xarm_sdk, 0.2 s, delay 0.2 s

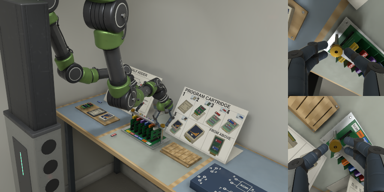R 569 -112 930, -3 1 -100, -80 59 3, 31, tips 0 -25 145, 12 24 146, -12 24 147. L 575 132 930, -2 1 -100, 52 -85 -2, 32, tips 0 25 146, 12 -24 146, -12 -24 147. Base. Camera -590 -1047 1754, 67 62 -41, 70 -71 5
right.set_servo_cartesian([569.4, -112.1, 930.2, 178.4, -0.5, -126.5])
right.set_gripper_position(210)
right.move_thumb(0.0, -24.6, 145.2)
right.move_index(11.5, 23.6, 146.4)
right.move_middle(-11.5, 23.7, 146.6)
left.set_servo_cartesian([574.8, 131.8, 930.1, -178.9, 0.6, 31.6])
left.set_gripper_position(216)
left.move_thumb(0.0, 25.0, 145.9)
left.move_index(11.5, -24.2, 146.1)
left.move_middle(-11.5, -23.9, 146.7)
base.move(0.0, 0.0, 0.0)

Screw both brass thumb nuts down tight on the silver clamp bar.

right.set_servo_cartesian([571.1, -113.2, 929.8, 179.4, 0.1, -87.0])
right.move_thumb(0.0, -24.4, 145.1)
right.move_index(11.5, 23.3, 146.4)
right.move_middle(-11.5, 23.5, 146.5)
left.set_servo_cartesian([576.4, 130.0, 930.5, -179.4, 0.3, 71.0])
left.move_thumb(0.0, 25.0, 146.0)
left.move_index(11.5, -24.3, 146.0)
left.move_middle(-11.5, -24.0, 146.7)
